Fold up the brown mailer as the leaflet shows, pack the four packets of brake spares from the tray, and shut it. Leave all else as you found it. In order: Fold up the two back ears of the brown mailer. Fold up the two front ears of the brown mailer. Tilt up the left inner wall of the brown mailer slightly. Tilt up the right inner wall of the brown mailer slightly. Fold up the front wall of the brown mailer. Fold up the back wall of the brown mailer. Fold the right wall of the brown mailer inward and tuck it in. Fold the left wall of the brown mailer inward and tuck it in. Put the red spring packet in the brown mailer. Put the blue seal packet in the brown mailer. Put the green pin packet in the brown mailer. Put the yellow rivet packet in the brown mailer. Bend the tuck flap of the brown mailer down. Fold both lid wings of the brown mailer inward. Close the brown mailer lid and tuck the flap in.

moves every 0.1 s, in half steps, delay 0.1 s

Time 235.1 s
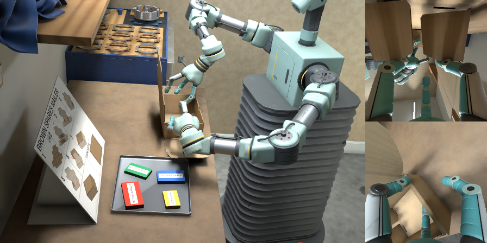C531 R511719657443582493576556532072t500456647i538522647m461522647e530653727 L516711604484514598417551479050t500533646i529484647m472484647e593692533

R497512506516478498500
R499514507511484500500 Lt500506501i509503500
hold
R500510506504494499500
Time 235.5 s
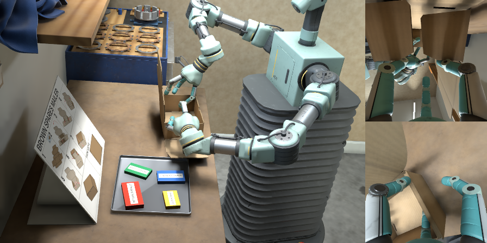C531 R510720657444582493571553547071t500456647i538522647m463520646e531652727 L516711604484514598417551479050t500533647i529484647m472484647e593692533

Rm505504500
hold
Rm505505500 Lt500506500
hold
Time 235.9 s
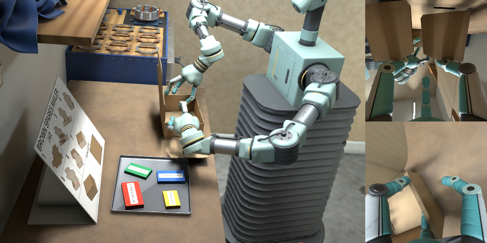C531 R510720657443582492570553549072t500455647i538522647m462519646e531652728 L516712604484514598417551479050t500533647i528484646m472484647e593692533

R501512504503500497500t500502500m506506500
R501516507501504496500 Lt500506501i510502501
R503520506500506494500m506507500
R504524507499506493500t500503500
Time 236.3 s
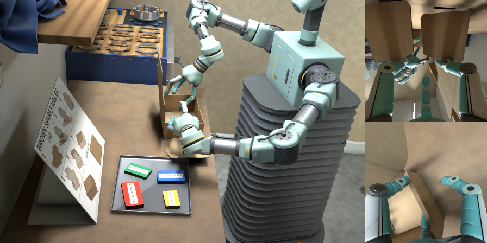C531 R510720657443582492570553547072t500454647i538522647m462520646e531652728 L516712604484514598417551479050t500533646i528484647m472484647e593692533

R504526507m505508500
Rt500505500 Lt500505501
Ri495497499m507500499
Rt500508500i492495499m509496499
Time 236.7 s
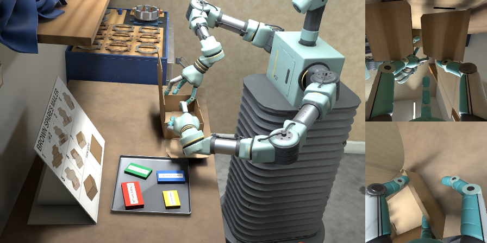C531 R511721657443582491571554544074t500452646i538522647m462522647e530653728 L516712604484514598416551479050t500533647i528484647m472484647e593692533

Rm508496499
hold
R500522506
R500528506504502493500
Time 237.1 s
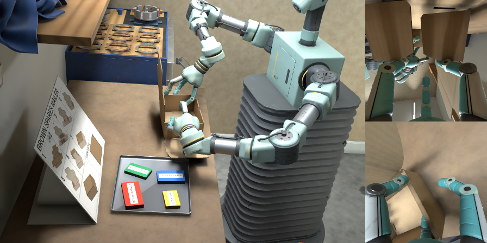C531 R511721657443582491571554544068t500451646i531518646m463519646e530654728 L516712604484514598416551479050t500533647i528484647m472484647e593692533

R501534507
R501536507
Ri501500500 Li511502501
Rt500510500m506500499
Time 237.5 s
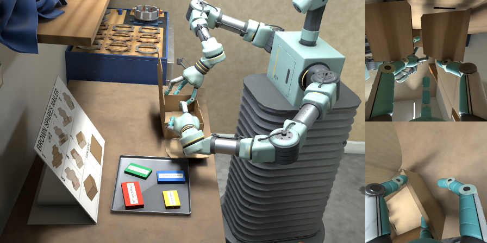C531 R511722657442581490571556543068t500449646i530518646m464517646e530654728 L516712604484514598416551479050t500534647i528484647m472484647e593692533

Rt500511500i500500499m507500499
Lt500504501
Rt500512500i499500500m507500499
R500534506508500489500t500513500i498499500m509499499
R501540507t500514500 Li511502500
R501544507t500512500i499500500m507500499
R501544507i501501500m506501499
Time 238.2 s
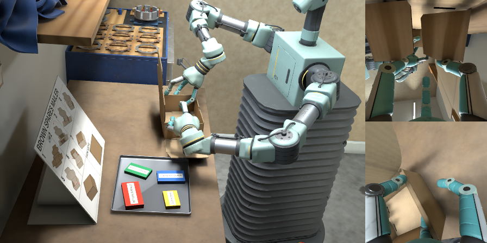C531 R512722657441580490571557542067t500448646i529517645m465516646e530655728 L516712604484514598416551479050t500533647i528484647m472484647e593692533

Li511502500
hold
Lt500503500
hold
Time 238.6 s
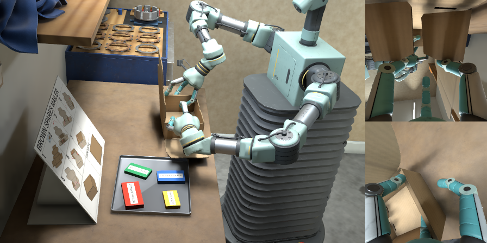C531 R512723657441580490570557542068t500446646i530518645m466515646e530656728 L516712604484514598417551479050t500533647i528483646m472484647e593692533

hold
hold
L499500501500500500500t500504501i512504500
hold
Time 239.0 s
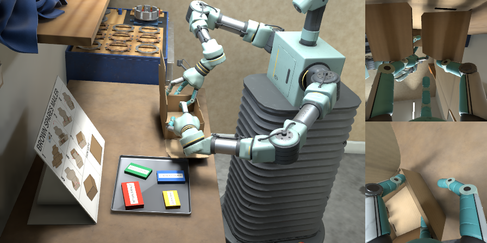C531 R512723657441580490570557542068t500445646i530518645m466515645e530656728 L516712604484514598417552479050t500533646i528482646m472484647e593692533

Lt500503501i512504501
Lt500499500
Lt500497500
Li506503500
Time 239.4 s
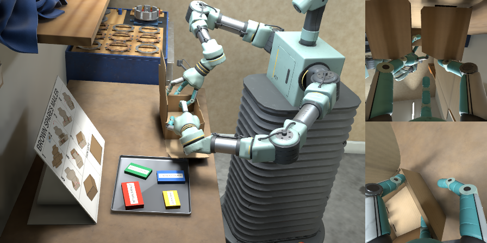C531 R512723657441580489570557542068t500445645i530518645m466515645e530656728 L516711604484514598417552479054t500536647i533483647m472484647e593691533

L499500501500500500500i504503500
hold
Li503503500
Li501503500
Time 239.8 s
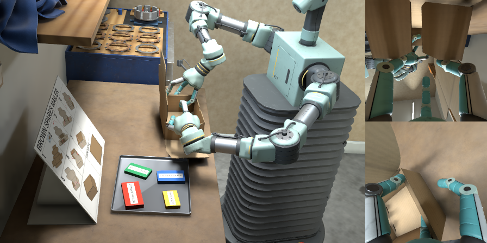C531 R512723657441580490570557542068t500445645i530518645m466515645e530656728 L516711604484514598417552479053t500533647i534484647m472484647e593691533

Li500502500
L499500501500500500500i499502500
Li498502499
Li497501499
hold
R500532508t500513500m503502500 Lt500502500i499498500m498499500
R497506503506504486500t500506500m501501500 Li499497500
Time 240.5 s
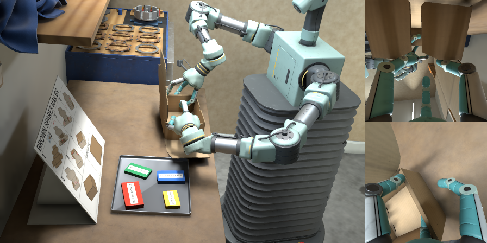C531 R512723657441580490570557542068t500444645i530518645m467515645e530656728 L516711604484514598417552479051t500533647i531486646m472484647e593691533

R494472494501510484500t500500501m499500500
R499442490496534482500t500500501 Li500498500
R508418489487560479500
R521418490481582479500t500501500i505503501m496504501 L504502504
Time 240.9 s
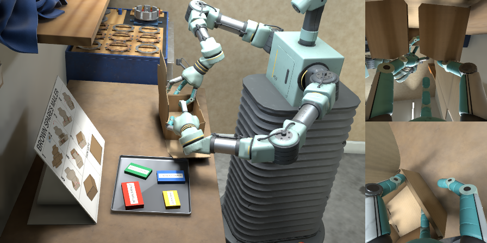C531 R511721657444583492575554538069t500444646i530518645m466515645e530654727 L516711604484514598418553479053t500535647i530483646m470483647e593691533

R527432490479592479500t500504500i509505501m494507501 L504512504500500503500t500501499
R521456487477594480500t500507500i509505501 L504506507
R515474484477596480500t500508500m497505500 L501494510
R508488483477596480500 L504480510500500500500
